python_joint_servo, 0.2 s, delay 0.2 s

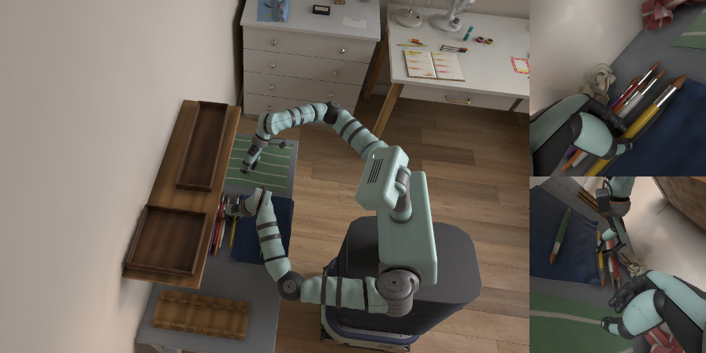R joints 82 74 -43 94 121 -75 4, 631 -221 868, 4 5 -100, 59 81 7, 16, tips 13 25 104, 18 53 105, 4 54 106. L joints 96 23 -52 78 73 -110 99, 666 -33 813, 0 0 -100, -100 0 0, 7, tips 13 -28 105, 18 -48 105, 3 -48 106. Torso joints 85. Base. Camera 523 629 2111, 3 -55 -83, -99 -12 4
right.servo_j([1.431, 1.286, -0.756, 1.641, 2.104, -1.306, 0.075])
right.gripper.move(0.016)
right.move_thumb(0.013, 0.025, 0.104)
right.move_index(0.018, 0.053, 0.105)
right.move_middle(0.004, 0.054, 0.106)
left.servo_j([1.673, 0.404, -0.901, 1.357, 1.278, -1.928, 1.731])
left.gripper.move(0.007)
left.move_thumb(0.013, -0.028, 0.105)
left.move_index(0.018, -0.048, 0.105)
left.move_middle(0.003, -0.048, 0.106)
torso.move(0.085)
base.move(0.000, 0.000, 0.000)

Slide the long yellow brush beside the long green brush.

right.servo_j([1.432, 1.287, -0.756, 1.643, 2.104, -1.306, 0.076])
right.move_middle(0.004, 0.053, 0.106)
left.servo_j([1.673, 0.431, -0.888, 1.442, 1.337, -2.009, 1.793])
left.gripper.move(0.000)
left.move_thumb(0.014, -0.036, 0.103)
left.move_index(0.018, -0.043, 0.104)
left.move_middle(0.004, -0.047, 0.105)
